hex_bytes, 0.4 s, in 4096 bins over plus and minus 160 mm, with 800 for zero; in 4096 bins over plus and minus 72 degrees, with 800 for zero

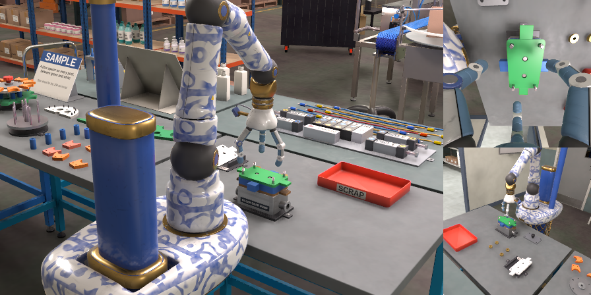R 116 612 1515, -1 100 0, 93 1 37, 105, tips 0 -61 146, 52 30 147, -52 30 147. Base. Camera 784, 0 36 93, 100 -1 0

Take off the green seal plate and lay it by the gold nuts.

65C9C994F800800800425800800800800800800800800800800800800
